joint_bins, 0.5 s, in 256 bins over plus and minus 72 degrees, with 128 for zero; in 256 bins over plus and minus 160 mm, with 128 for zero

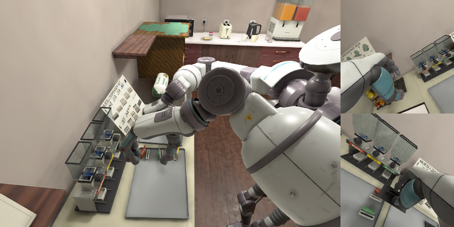R joints 90 63 -72 121 -132 83 -110, 675 -287 194, 3 -2 -100, 97 -23 3, 9, tips 22 45 153, 33 74 154, 8 73 155. L joints 125 54 -80 109 76 -77 46, 716 187 492, 16 -3 -99, -97 20 -16, 50, tips 21 -23 153, 34 -93 154, 9 -93 154. Torso joints 519. Base. Camera 727 517 867, -15 -79 -59, -98 18 1

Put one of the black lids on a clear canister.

138 104 129 111 128 140 126 0 128 128 128 128 128 128 128 128 128 128 128 128 128 128 128 128 106 128 128 128 128 128 128 128 128 128 128 128 128 128
